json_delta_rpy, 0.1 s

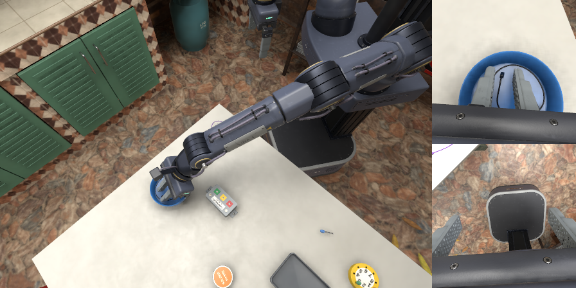R 440 69 251, 0 0 -100, 0 -100 0, 110. L 792 401 31, 59 15 -80, 24 -97 0, 22. Camera 653 629 751, -6 -45 -89, -98 18 -3

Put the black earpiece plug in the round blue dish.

{"left": {"grip": 0.22}}
